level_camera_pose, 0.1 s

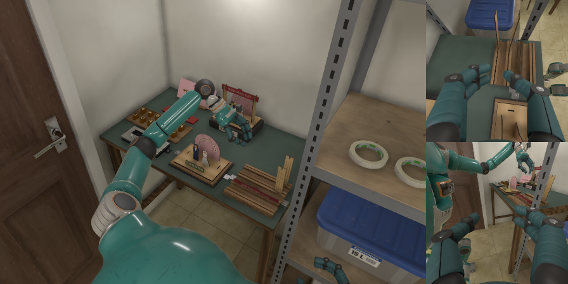R 260 839 418, -66 9 75, 75 -3 66, 60, tips 0 -39 145, 12 38 146, -12 38 146. L 116 784 901, 62 73 -30, -49 7 -87, 22, tips 0 20 146, 12 -19 147, -12 -19 146. Base. Camera 951, 0 66 75, 100 0 0
R565710355434509575575497566060t500500500i500500500m500500500 L529696475562573470451507413022t500500500i500500500m500500500 B500500500

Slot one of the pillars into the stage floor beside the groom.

R565710355434509575575497566061 L540695469560574471450506413022
